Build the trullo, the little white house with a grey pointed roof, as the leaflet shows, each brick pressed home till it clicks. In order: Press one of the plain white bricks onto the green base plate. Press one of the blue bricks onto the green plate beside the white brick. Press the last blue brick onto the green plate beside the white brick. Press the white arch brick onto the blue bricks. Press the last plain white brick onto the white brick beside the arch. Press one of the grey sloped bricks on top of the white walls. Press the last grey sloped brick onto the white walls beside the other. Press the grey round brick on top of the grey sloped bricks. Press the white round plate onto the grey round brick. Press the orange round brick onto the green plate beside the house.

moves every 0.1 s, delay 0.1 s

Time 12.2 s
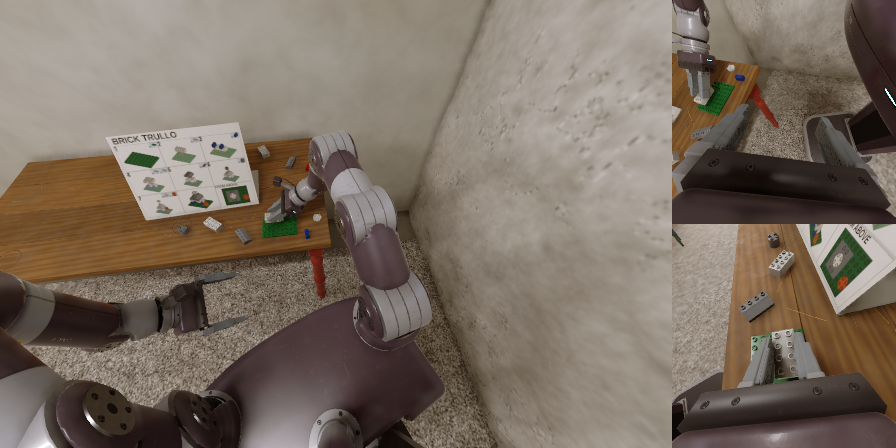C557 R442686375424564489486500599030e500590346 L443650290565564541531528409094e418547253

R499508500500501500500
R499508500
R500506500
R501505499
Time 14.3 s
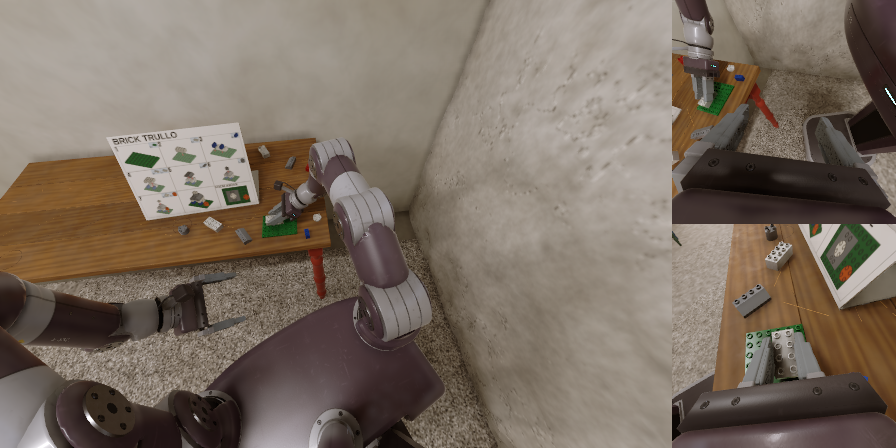C557 R441691376424564490487500599030e499595348 L443650290565564541531528409094e418547254

R500503499500500500500
R500501499
hold
hold
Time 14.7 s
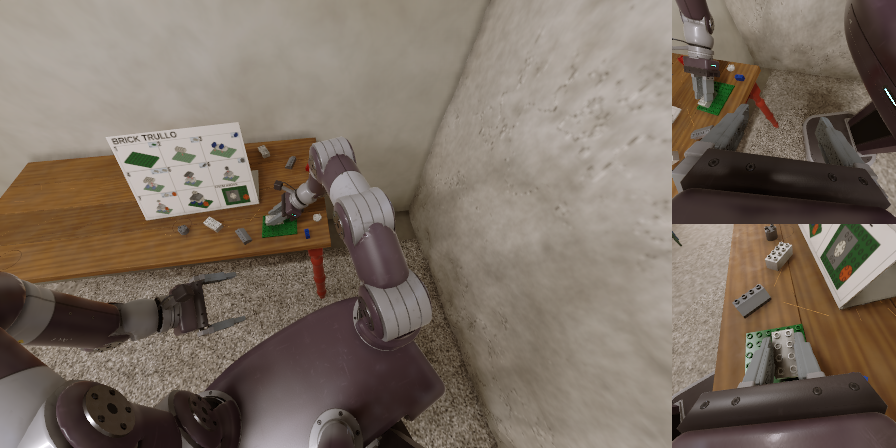C557 R441691375424564490487500599030e499595347 L443650290565564541531528409094e418547253

R501501499500500500511
hold
hold
R500500499
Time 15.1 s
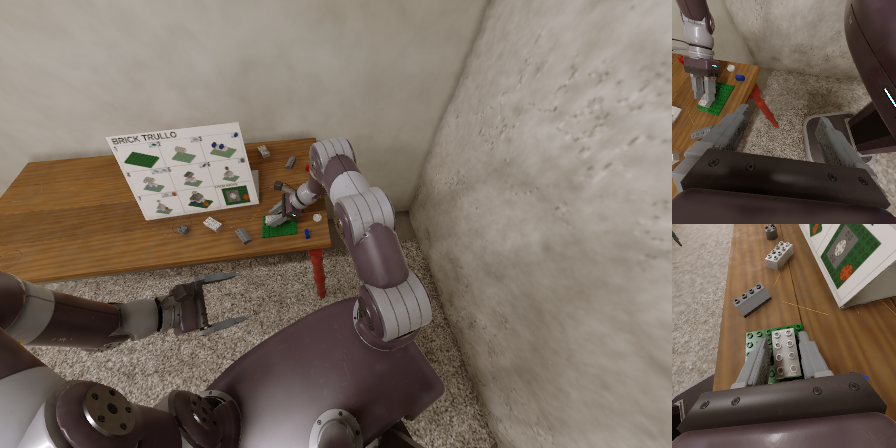C557 R441691375424564490487500599041e499595347 L443650290565564541531528409094e418547253

R500498499
R503491500 L499500500499497500500
R506483502500501500500 L498500501498494499500
R511476507500505500500 L496500502497490499500
